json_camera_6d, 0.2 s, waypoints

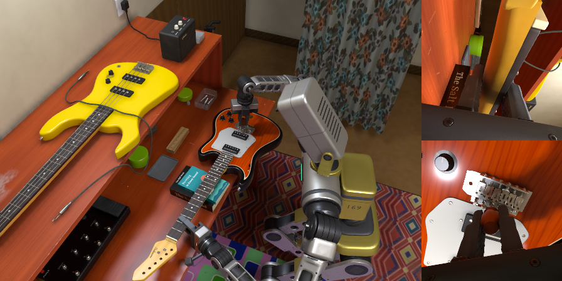R 143 -78 1805, 0 72 70, 99 -8 8, 17. L -104 294 1486, -68 -51 52, 1 -72 -70, 22. Base. Camera 1368, -3 -68 -73
{"right": {"position": [0.143, -0.078, 1.805], "rotation": [-0.109, -0.693, 0.712, 0.994, -0.078, 0.075], "gripper": 0.017}, "left": {"position": [-0.104, 0.294, 1.486], "rotation": [-0.734, 0.469, -0.491, 0.007, -0.718, -0.697], "gripper": 0.022}, "base": [0.000, 0.000, 0.000]}

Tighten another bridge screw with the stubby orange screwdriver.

{"right": {"position": [0.143, -0.078, 1.805], "rotation": [-0.585, -0.565, 0.582, 0.811, -0.410, 0.416], "gripper": 0.010}, "left": {"position": [-0.103, 0.297, 1.489], "rotation": [-0.734, 0.473, -0.487, 0.003, -0.715, -0.699], "gripper": 0.000}, "base": [0.000, 0.000, 0.000]}
